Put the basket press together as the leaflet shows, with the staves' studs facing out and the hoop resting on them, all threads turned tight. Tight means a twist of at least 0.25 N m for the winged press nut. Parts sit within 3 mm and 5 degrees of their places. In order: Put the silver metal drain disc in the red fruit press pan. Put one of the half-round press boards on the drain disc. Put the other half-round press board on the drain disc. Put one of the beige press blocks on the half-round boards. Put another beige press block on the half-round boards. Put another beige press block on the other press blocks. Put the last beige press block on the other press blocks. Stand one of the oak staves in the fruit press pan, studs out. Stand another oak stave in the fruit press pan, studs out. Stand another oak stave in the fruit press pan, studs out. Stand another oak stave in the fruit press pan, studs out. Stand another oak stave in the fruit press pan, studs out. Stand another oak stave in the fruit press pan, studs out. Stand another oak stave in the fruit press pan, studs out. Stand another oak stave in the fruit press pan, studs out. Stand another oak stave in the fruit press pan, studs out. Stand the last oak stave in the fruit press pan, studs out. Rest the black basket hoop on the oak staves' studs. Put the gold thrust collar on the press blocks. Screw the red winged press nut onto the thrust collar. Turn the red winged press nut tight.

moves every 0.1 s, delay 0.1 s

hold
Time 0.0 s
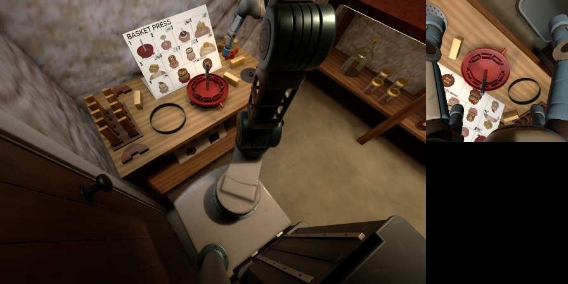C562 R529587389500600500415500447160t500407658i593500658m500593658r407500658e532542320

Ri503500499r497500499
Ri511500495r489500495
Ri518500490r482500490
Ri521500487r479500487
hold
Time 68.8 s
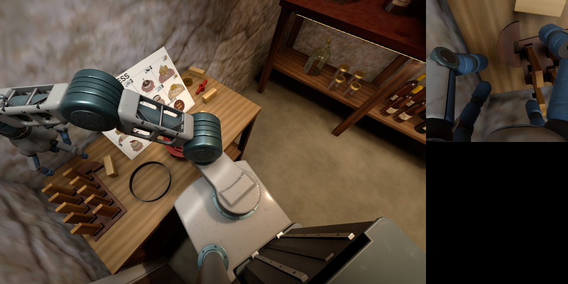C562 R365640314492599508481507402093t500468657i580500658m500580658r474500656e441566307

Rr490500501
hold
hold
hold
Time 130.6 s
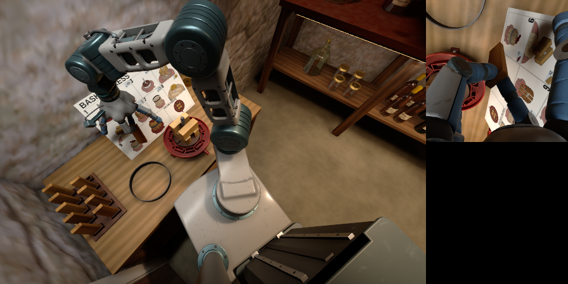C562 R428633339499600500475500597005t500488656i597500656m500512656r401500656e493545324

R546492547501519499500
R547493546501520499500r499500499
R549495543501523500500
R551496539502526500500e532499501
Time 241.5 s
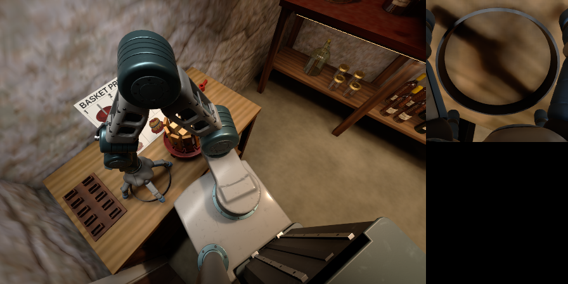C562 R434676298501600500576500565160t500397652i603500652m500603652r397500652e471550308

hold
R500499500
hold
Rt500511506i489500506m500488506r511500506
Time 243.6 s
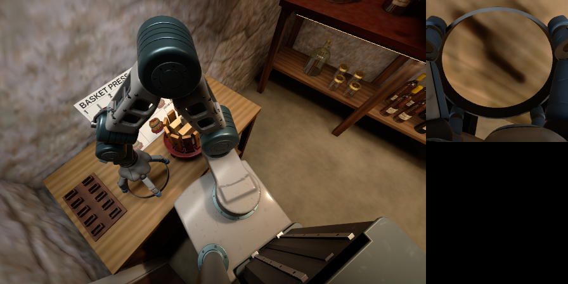C562 R435661300501600500578499562160t500409657i592500657m500592657r408500658e484544312

R516441524501506499500
R521444528502505500500
R526452534502505500500
R531462540
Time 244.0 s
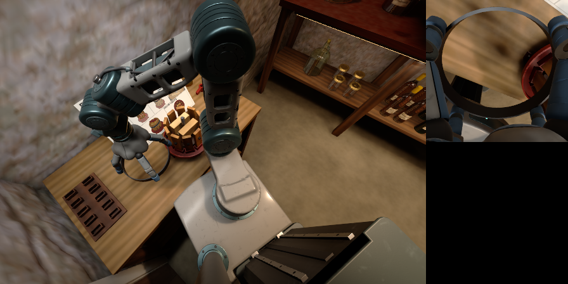C562 R442636310502600502583498555160t500409657i592500657m500592657r408500658e506542318

R534475546
R537488550
R538500551500501500500
R538511549499502501500
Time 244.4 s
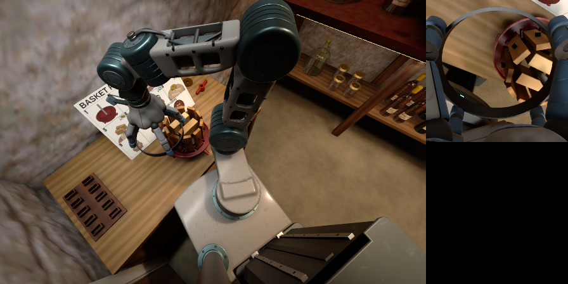C562 R455625328502600502584498553160t500409657i592500657m500592657r408500658e524543318

R533518541499502501500
R525520528499502501500
R514516515
R506507506
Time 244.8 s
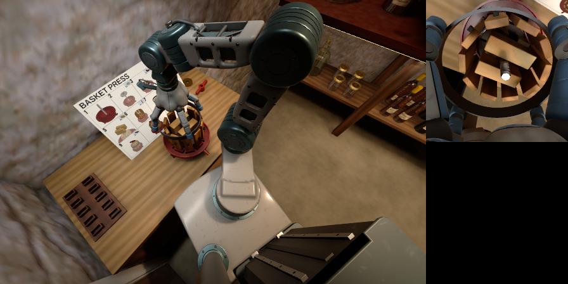C562 R468631345500600500586500552160t500409657i592500657m500592657r408500658e530542315

hold
hold
hold
R500500500
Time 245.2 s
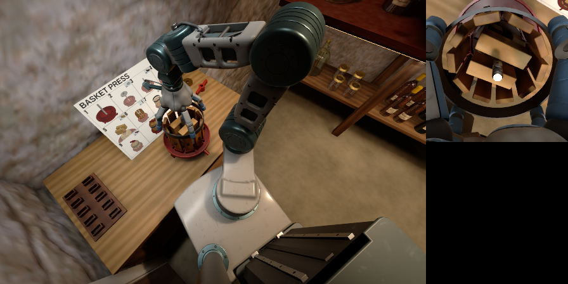C562 R470633347500600500586500551160t500409657i592500657m500592657r408500658e530542316

R500501500
R500502500
R500504500
R501505500
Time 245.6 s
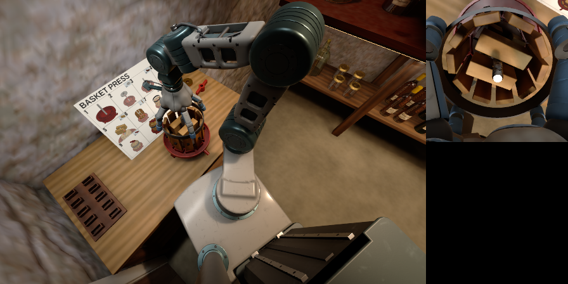C562 R470634347500600500586500551160t500409657i592500657m500592657r408500658e529542316

R501505500
R500504500
R500505500
R500505500t500514505m500477506r521500506
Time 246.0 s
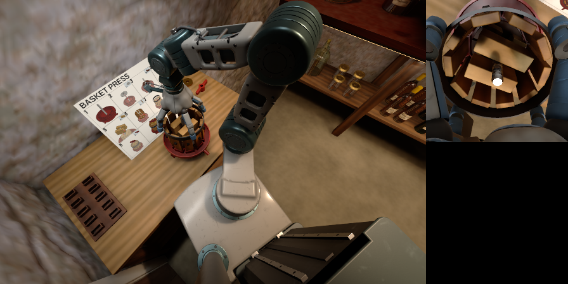C562 R470636347500600500586500551160t500409657i592500657m500592657r408500658e529542316

R500505500
R500505500
R500505500t500519505i472500507m500471507r527500506
R500505500t500521505i468500507m500467507r531500506
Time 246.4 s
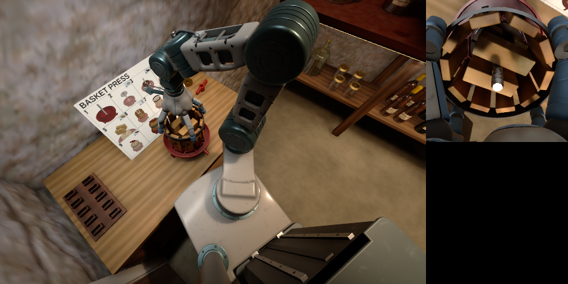C562 R470639347500600500586500551160t500409658i592500657m500592657r408500658e528542317

R500505500t500522505i467500507m500465507r532500506
R500505500
R500505500t500520505i468500506m500466507r531500506
R500505500i469500506m500467507r530500506
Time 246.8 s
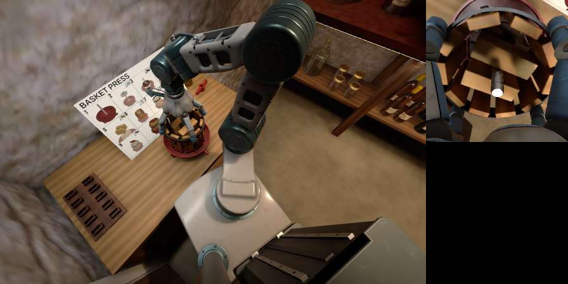C562 R470641347500600500586500551160t500409658i591500658m500592658r409500658e526542317

R500505500t500519505i470500506m500468507r529500506
R500504500
R500503500i471500506m500470506r527500506
hold
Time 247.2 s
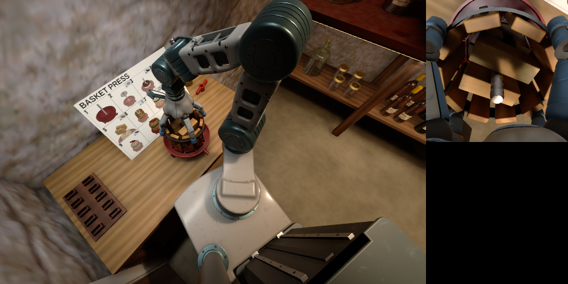C562 R470644347500600500586500551160t500409658i591500658m500592658r409500658e525542318

hold
Rt500518505i472500506
Ri473500506m501471507r526500506
R500500500t500513504i480500505m500478506r519500505
Rt500504501i493500502m500493502r506500502
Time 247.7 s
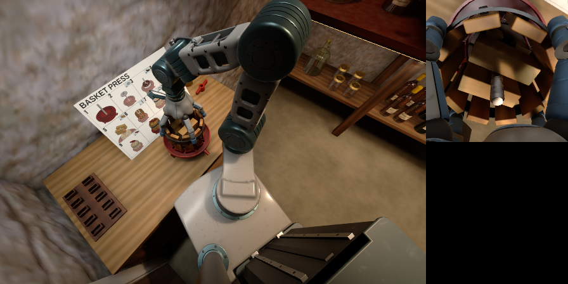C562 R470644347500600500586500551160t500409658i592500658m500592657r409500658e525542318

Rt500499500i501500500m500501500r499500500
Rt500497499i503500499m500503499r497500499
Rt500495498i505500498m500505498r495500498
Rt500494498i505500498m500505498r495500498
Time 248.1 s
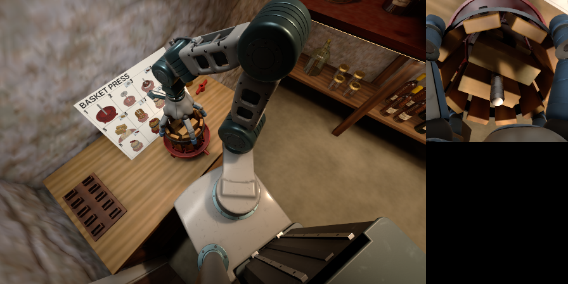C562 R470644347500600500586500551160t500406657i594500657m500595656r406500657e525542318

Rt500496498m500503498
Ri502500499r498500499
R500498500
R500488500
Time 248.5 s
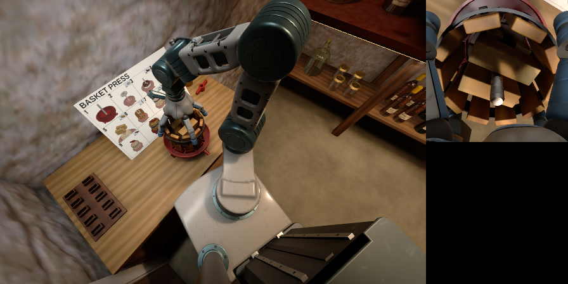C562 R470644347500600500586500551160t500402655i598500655m500598654r402500655e525542318

R500476500
R500468500
R500468501499499500500e513501497
R500480501
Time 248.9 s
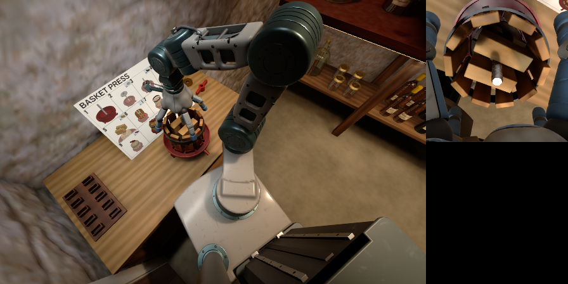C562 R470634347499600500586501551160t500402655i598500655m500598654r402500655e529542316

hold
hold
hold
hold
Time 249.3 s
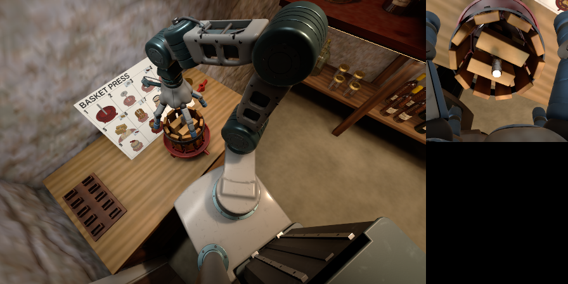C562 R470630347500600499586501552160t500402655i598500655m500598654r402500655e531542316

R501495515500490500500t500511503i488500503m500491503r513500503
R502491532500478501500
R505492548501467501500t500509502i491500502m500492503r509500502
R507497558502459500500t500513500i487500500m500485501r513500500
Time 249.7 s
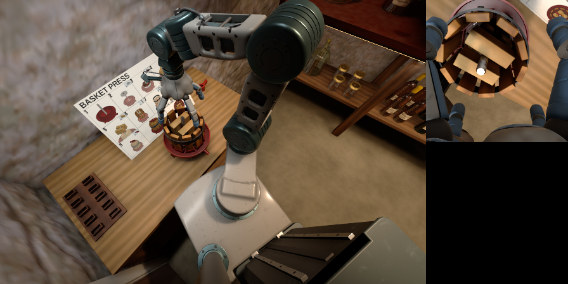C562 R471628356499600499573502569160t500411657i589500657m500591657r412500658e529542317

R508503562503454499500t500512500i488500500r512500500
R508509563503451499500t500512500i488500500m500489500r511500500
R509514561503450498500t500512500i488500500m500489500r511500500
R509518558504450497500t500512500i488500500m500489500r511500500
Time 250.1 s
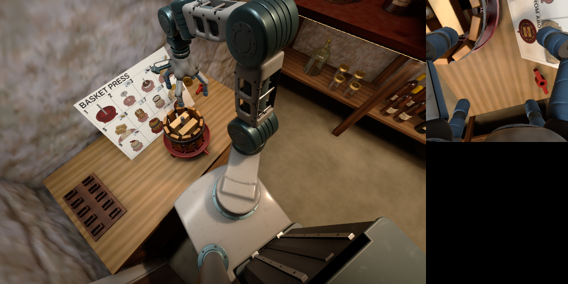C562 R474630382500600501514499599132t500426658i575500657m500577658r425500658e521543328

R510520555504449498500t500512500i488500500m500489500r511500500
R510520553503449499500t500512500i488500500m500489500r511500500
R511520552502449499500t500512500i488500500m500489500r511500500
R510521551501449499500t500512500i488500500m500489500r511500500
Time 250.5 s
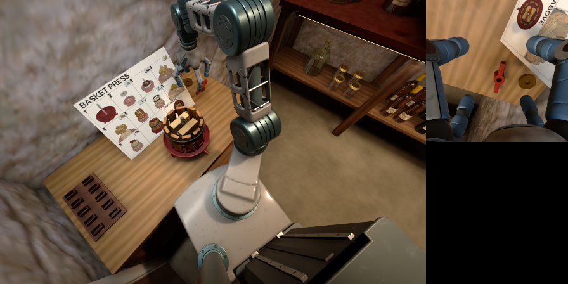C562 R478638405500600504444497582103t500442658i561500658m500564658r438500658e515548342

R506525552501450500500t500506500i488500500m500489500r512500500
R500528553500453501500t500505500i495500500m500488500r511500500e492537545
R490532550500462501500t500504500i495500500m500495500r505500500e486544545
R480536545500474500500i496500500m500495500r504500500
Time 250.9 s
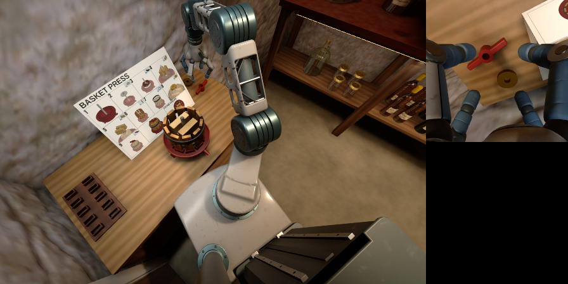C562 R479650429497600501402497522079t500452658i550500658m500550658r452500658e509565365

R468538537500488499500t500503499i494500499m500495499r506500499
R461538529500498498500t500508498i488500497m500487497r513500497
R465534520500504498500t500499500i499500500m500498500r500500499
R474527511500506498500t500498501i503500501r496500501
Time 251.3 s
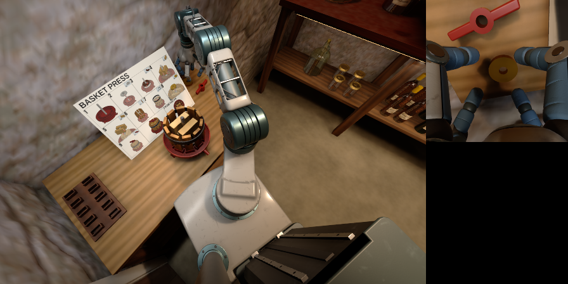C562 R467664441499600499401499512065t500458656i541500656m500542656r459500656e499581375

R486515505t500496501r494500501
hold
R499500500501501500500
Rm500501500
